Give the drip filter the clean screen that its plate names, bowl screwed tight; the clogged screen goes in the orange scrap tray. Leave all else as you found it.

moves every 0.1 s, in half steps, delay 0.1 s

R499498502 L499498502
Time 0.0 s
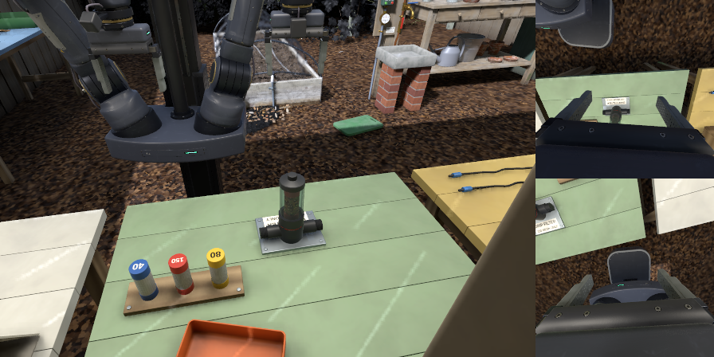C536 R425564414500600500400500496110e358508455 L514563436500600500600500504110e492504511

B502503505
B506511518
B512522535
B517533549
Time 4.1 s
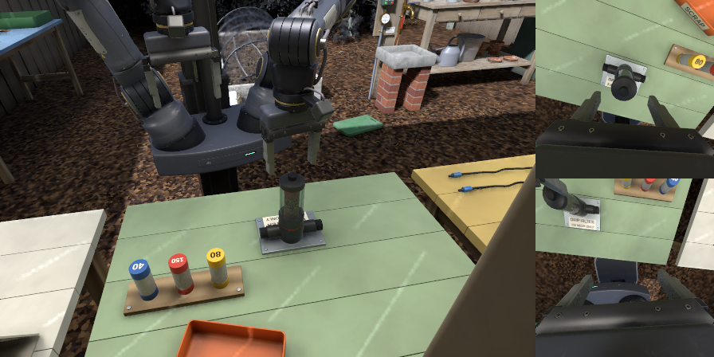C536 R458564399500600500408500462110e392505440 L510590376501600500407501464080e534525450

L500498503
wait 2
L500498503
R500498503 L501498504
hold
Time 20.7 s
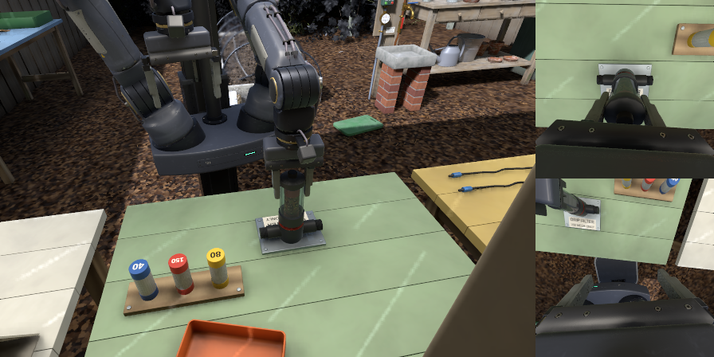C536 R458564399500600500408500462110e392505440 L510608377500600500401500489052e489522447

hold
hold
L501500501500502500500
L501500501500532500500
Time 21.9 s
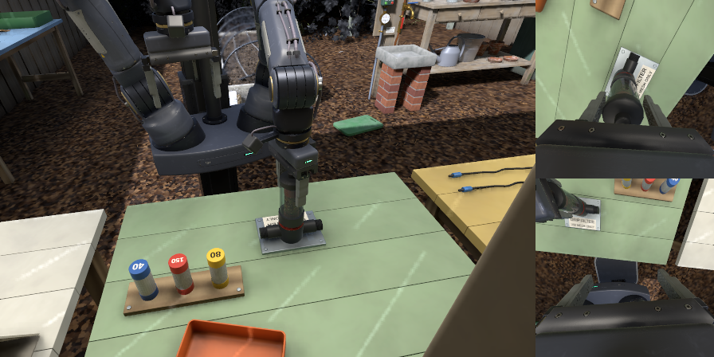C536 R458564399500600500408500462110e392505440 L510608377501600500470500595063e502519448

L501498501499606501500
L500498503499606501500
L500498503500604500500
L499498501500606500500
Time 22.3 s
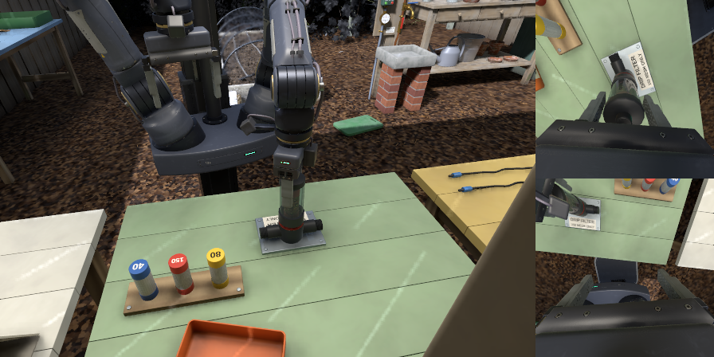C536 R458564399500600500408500462110e392505440 L510608377500600500547500588063e510519449

L499498501500606500500
L500500503500606500500
L501500501500606500500
L500498503500604500500
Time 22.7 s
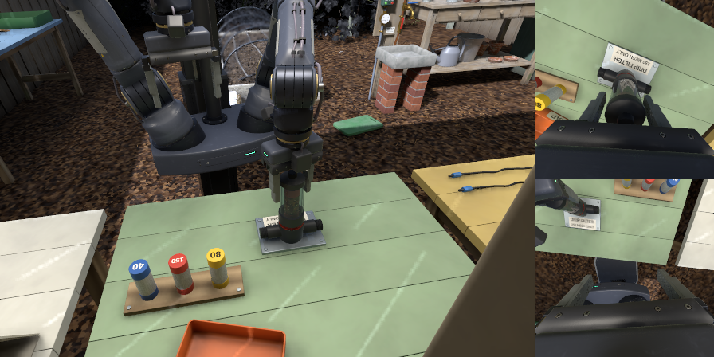C536 R458564399500600500408500462110e392505440 L510608377500600500596500526063e517520449

L500498503500604500500
L500500503500606500500
L501498501500604500500
L501498501500606500500
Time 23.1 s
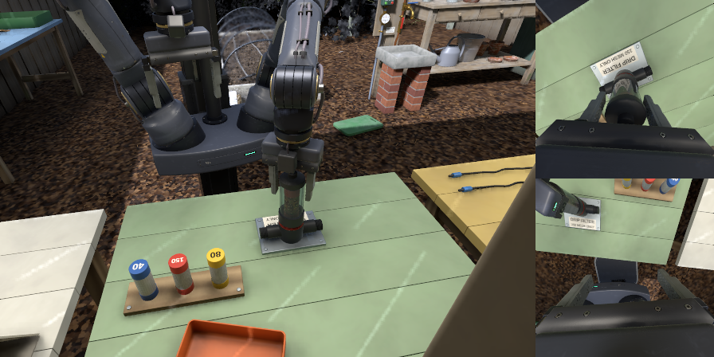C536 R458564399500600500408500462110e392505440 L510608377500600500586500449063e523522449

L499498501500604500500
L499500501500606500500
L500500503500606500500
L500500503500604500500
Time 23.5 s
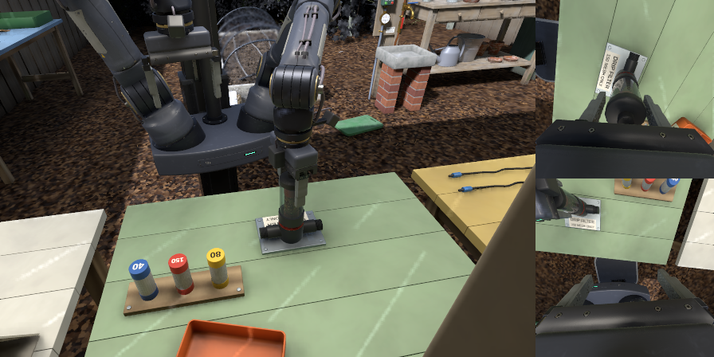C536 R458564399500600500408500462110e392505440 L510608377500600500532500405063e527523449

L500498503500604500500
L500498503500606500500
L500498503499606501500
L499500501499604501500
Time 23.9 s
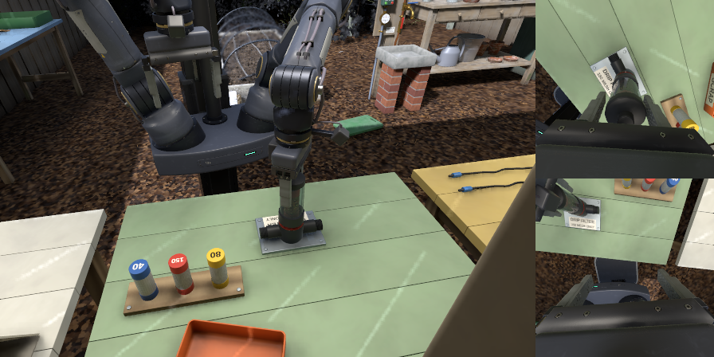C536 R458564399500600500408500462110e392505440 L510608377500600500446500416063e534527448

L500500500500604500500
L500498500500606500500
L500498503500606500500
L500498503500572500500
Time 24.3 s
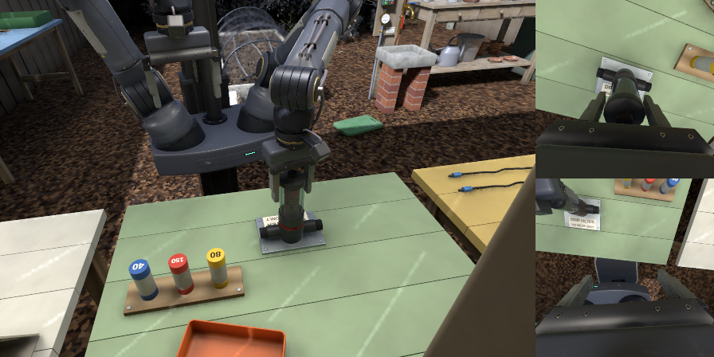C536 R458564399500600500408500462110e392505440 L510608376500600500405500470063e537530448

L500500503500530500500
hold
hold
L500498500500500500460
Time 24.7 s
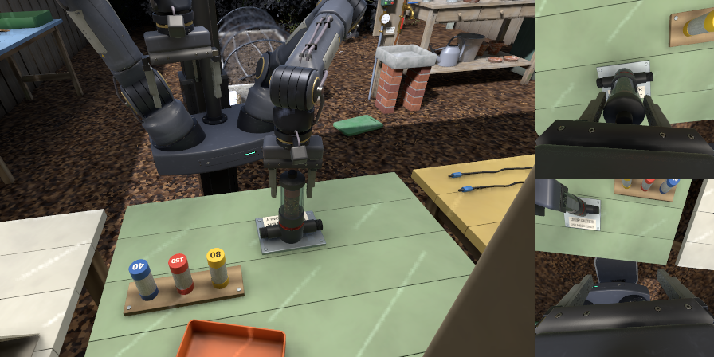C536 R458564399500600500408500462110e392505440 L510608377500600500400500503063e539531447

L500498500500500500460
L500498503500500500460
hold
hold
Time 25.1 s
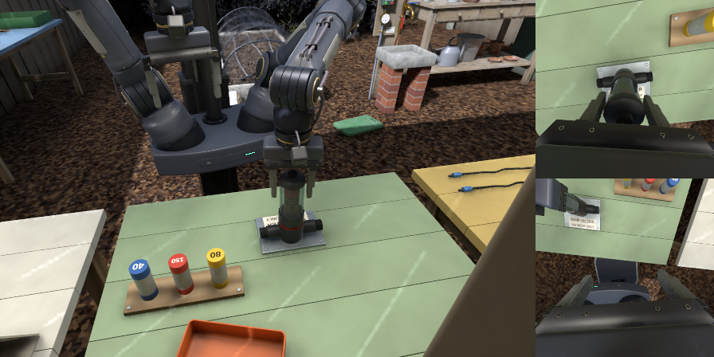C536 R458564399500600500408500462110e392505440 L510608377500600501400500503053e539531447

L499498501500500500490
L499498501500498500490
L499498501500466500490
L499498501500424500500
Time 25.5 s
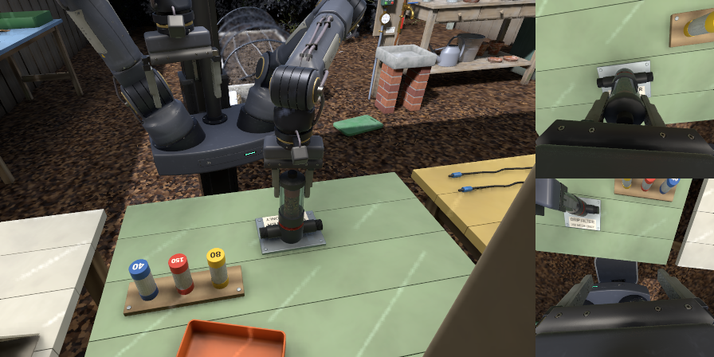C536 R458564399500600500408500462110e392505440 L510608377500600501400500493052e538531447

L499498501499398499500
L499498501499394499500
L499498501499392499500
L500498503500392500500
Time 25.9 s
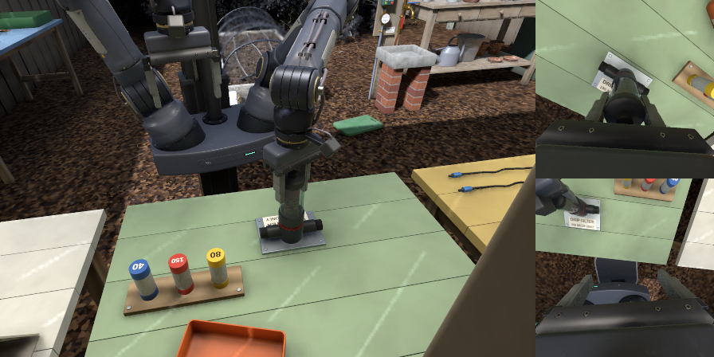C536 R458564399500600500408500462110e392505440 L510608377500600500434500425052e534527448

L500498503500390500500
L500498503500392500500
L500498503500390500500
L501496504500390500500
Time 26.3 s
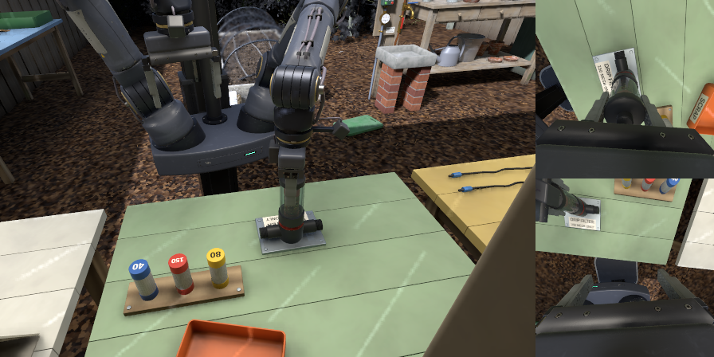C536 R458564399500600500408500462110e392505440 L510608376499600500512500401052e528524449

L501496504501394499500
L500496506501392499500
L500496506501390499500
L500496506501392499500
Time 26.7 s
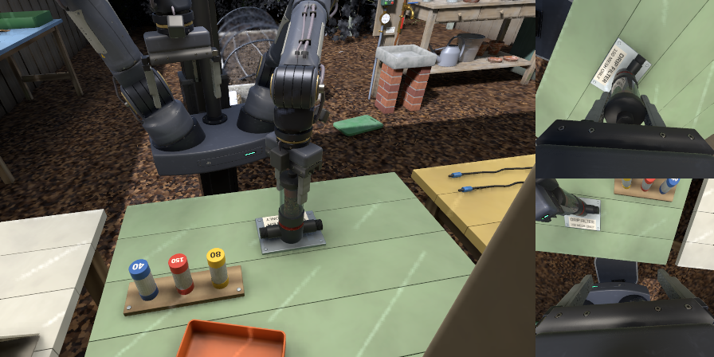C536 R458564399500600500408500462110e392505440 L510608376500600500580500440052e523521449

L500496506500390500500
L498496507500390500500
L498496507500392500500
L498496507500392500500
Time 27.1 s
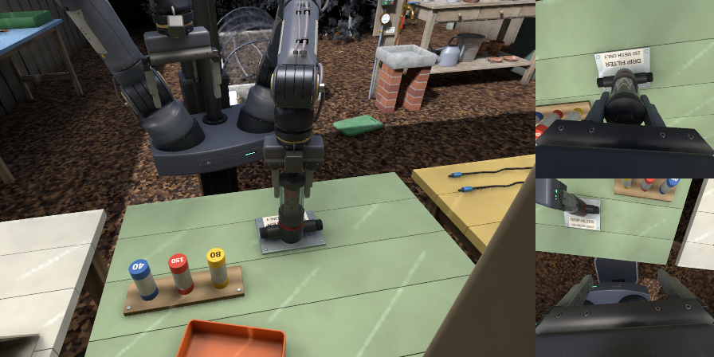C536 R458564399500600500408500462110e392505440 L510608376500600500600500509052e518520449

L498496507500392500500
L497496506500392500500
L497496506500392500500
L497496506500392500500
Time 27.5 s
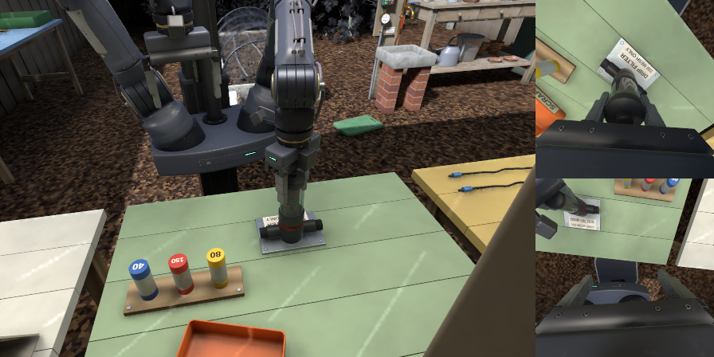C536 R458564399500600500408500462110e392505441 L511608376500600500553500585052e510519449

L497496506500390500500
L497496506500392500500
L496496504500392500500
L496496504500392500500
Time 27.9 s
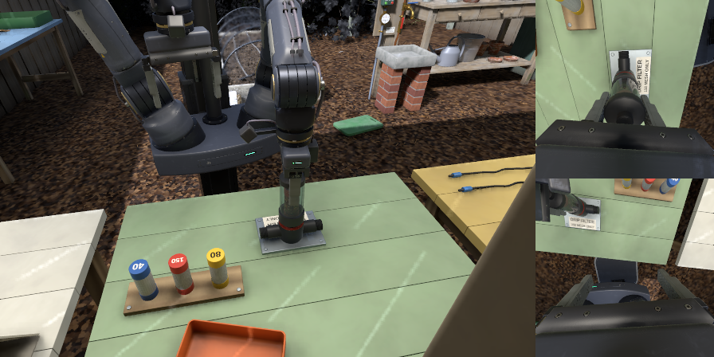C536 R458564399500600500408500462110e392505440 L511608376500600500473500596052e503519449

L496496504500394500500
L496494504500390500500
L496494504500394500500
L497494503500392500500
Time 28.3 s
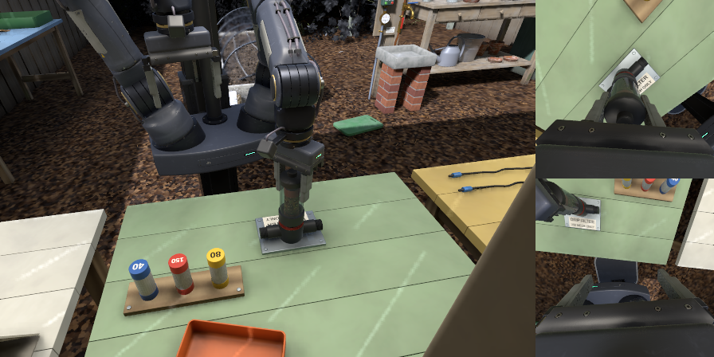C536 R458564399500600500408500462110e392505440 L511608377500600500412500547052e495520448

L497494503500404500500
L497494503500422500500e463514493
L500498503500452500500
L499496501e479510495
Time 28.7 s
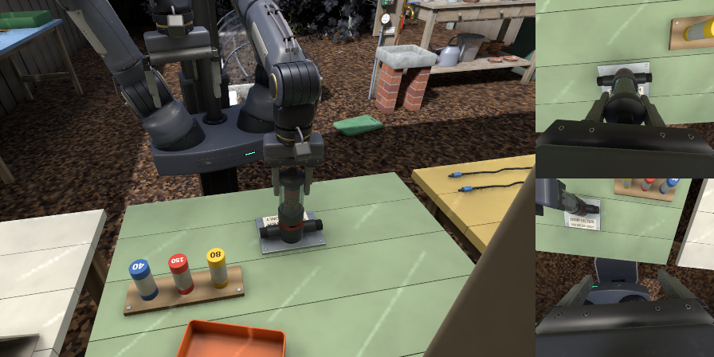C536 R458564399500600500408500462110e392505440 L510607377500600500400500490052e488522448

L500496503e486506494
L500496503500500500500
hold
hold
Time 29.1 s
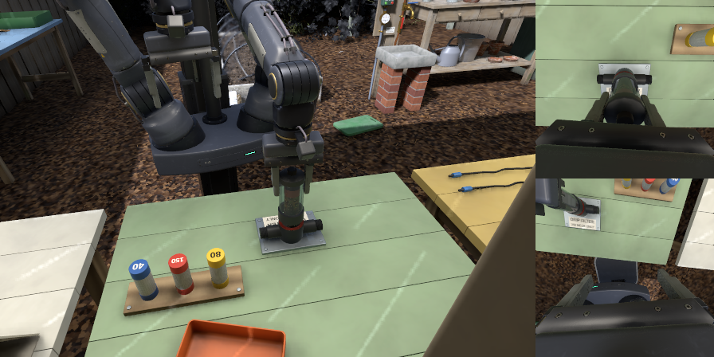C536 R458564399500600500408500462110e392505440 L510606377500600500401500489052e486522447

R500498503500500500460 L500482503500512500500
R500498503500500500460 L500462503500522500500
R500498503500500500460 L501440501500526500500
R504500502499498499500 L501422501500526500500
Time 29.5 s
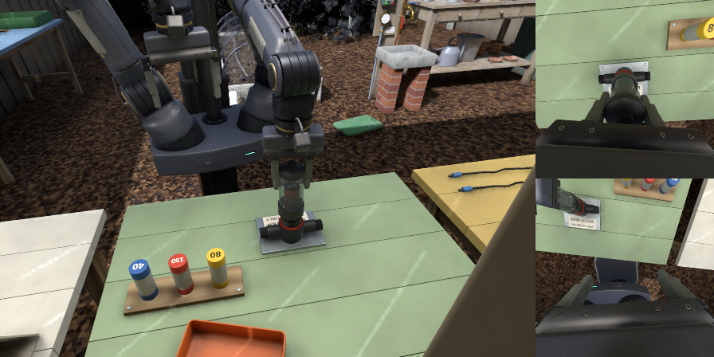C536 R458564399500600500408500462110e392505440 L510599377500600500400500502052e488520449

R519510496494492497500 L501406501500526500500
R534522490489486494460 L505402506500524500500
R553536480489484491500 L530424524501514501500
R567546475488484490500 L558450541
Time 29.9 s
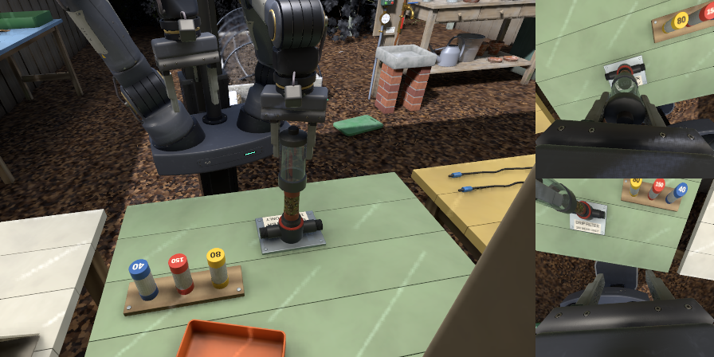C536 R465569396505600494411501454070e394505437 L513580379500600500402500519052e493515454

R576550473486484491500 L576480552500500500500
R579550473486482491500 L582496560
R579550473488482490500 L584502563
R579550473488484490500 L585502560
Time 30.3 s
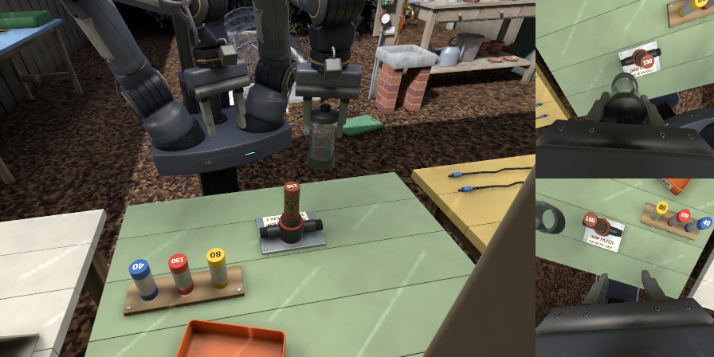C536 R482580389512598486418502443056e404508427 L530578390500600500402500519052e500509462

R580552471488484490500 L583504559
R579552470488482490500 L576502555
R573548472488482490500 L557500543
R566542476485484490500 L536500529
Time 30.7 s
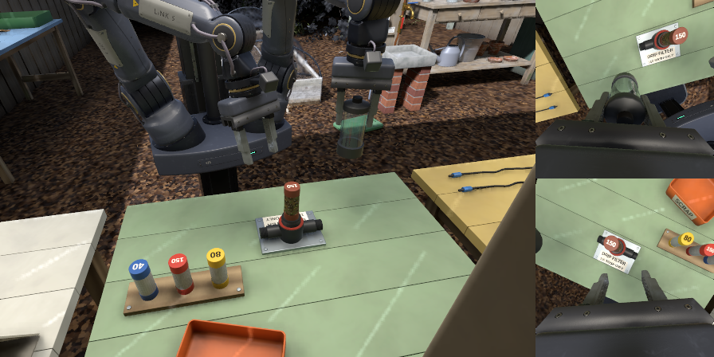C536 R497590383520596481425502433056e413512420 L545579401500600500402500519052e507507467

R551530482485484490500 L517500515
R534520487488484490500
R516508493493490493500
hold
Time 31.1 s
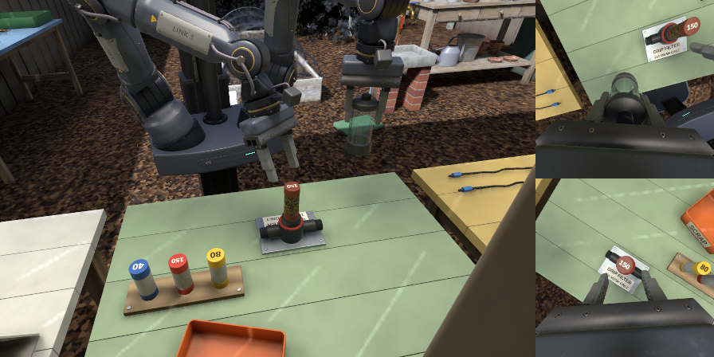C536 R507597379529592475434500425056e420515415 L549579403500600500402500519052e509506469

hold
hold
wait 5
R506520495500500500492
R515542486
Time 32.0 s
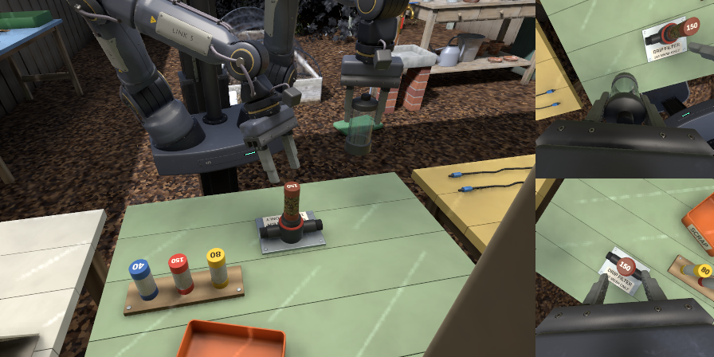C536 R508599379530592475434500425056e420516415 L549579403500600500402500519052e509506469

R519556482
R519558482 L499498501
R515546486
R510532490e518522481
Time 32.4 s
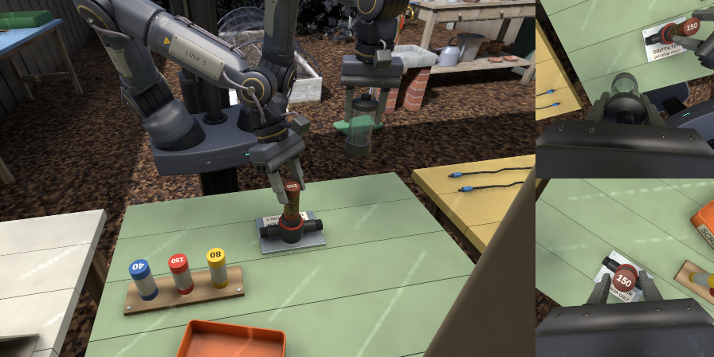C536 R512611375529592475434500425048e427521410 L549579403500600500402500519052e509506469

R504516496
R500504500
hold
hold
hold
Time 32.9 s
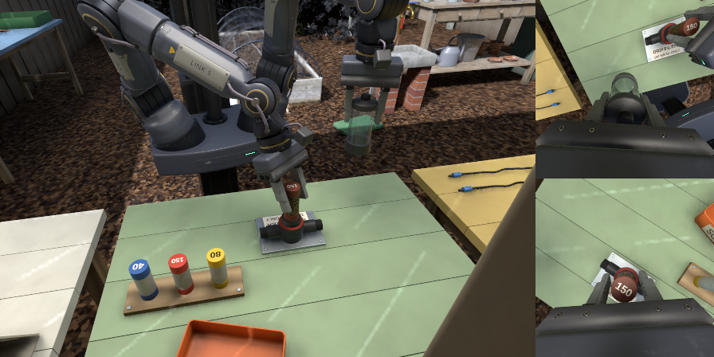C536 R513613374530592475434500425048e428523408 L549579403500600500402500519052e509506469

R499498501499500501481
hold
R499498501500500500500
hold
hold
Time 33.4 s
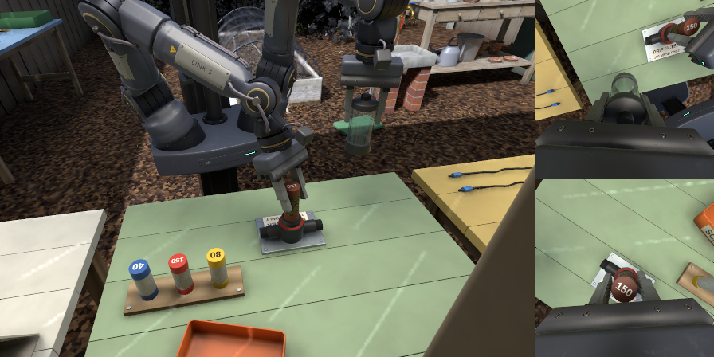C536 R513613374529592474434500425033e428523408 L549579403500600500402500519052e509506469

hold
R500496503
R500482503
R499464499
R493446487500502500500
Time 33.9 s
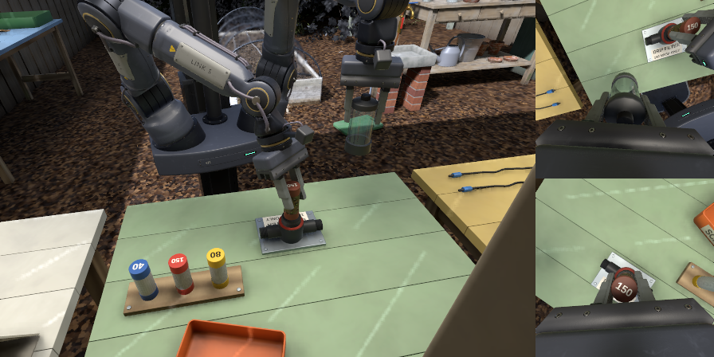C536 R513610374529592474434500425033e427522409 L549579403500600500402500519052e509506469

R487438471500506500500
R475458441500512500500
R464486415500514500500
R459500404500514500500
